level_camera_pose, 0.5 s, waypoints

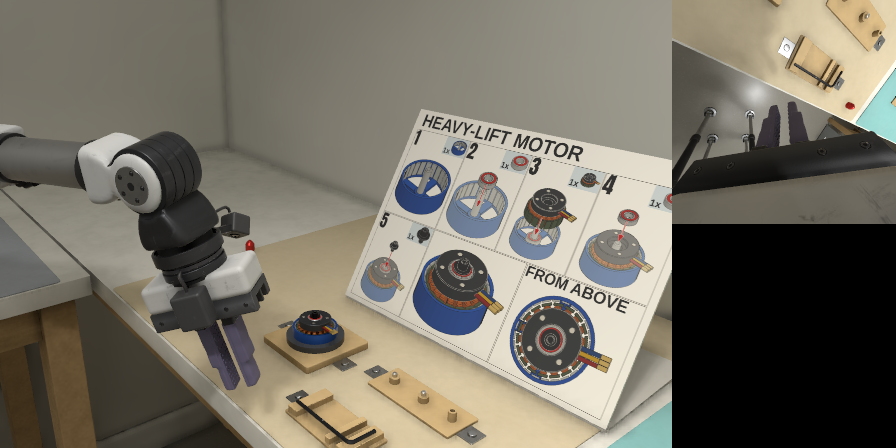R -99 396 609, 31 95 -5, 94 -31 -16, 13. Base. Camera 1332, 0 36 93, 100 0 0
R475599402531595495594469484013 B500500500

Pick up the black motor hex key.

R488603400540588524575453546013
